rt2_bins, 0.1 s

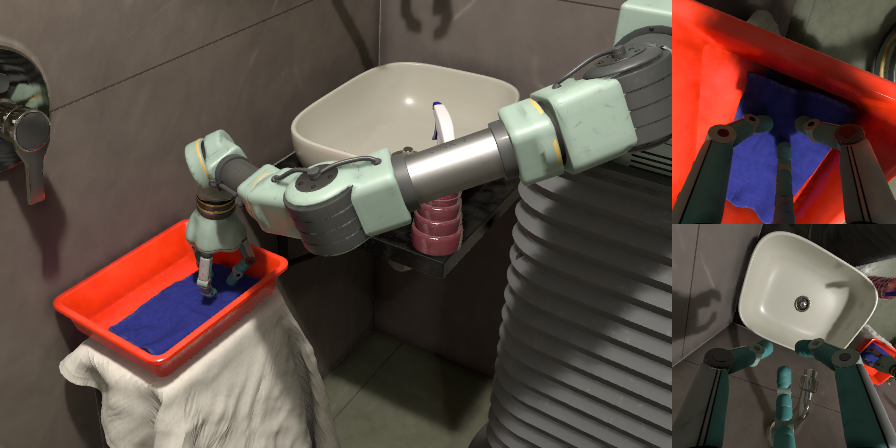R 591 -198 1167, 0 0 -100, 0 100 0, 30, tips 0 -23 147, 20 12 147, -20 12 147. L 600 377 720, 14 -2 -99, -61 -79 -7, 31, tips 0 23 146, 20 -11 147, -20 -12 147. Camera -185 1056 1482, 52 -66 -54, -79 -61 -1

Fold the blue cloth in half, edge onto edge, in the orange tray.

0 128 128 128 128 128 128 200 128 128 128 128 128 128 128 128 128 128 128 127 128 128 128 200 128 128 128 128 128 128 128 128 128
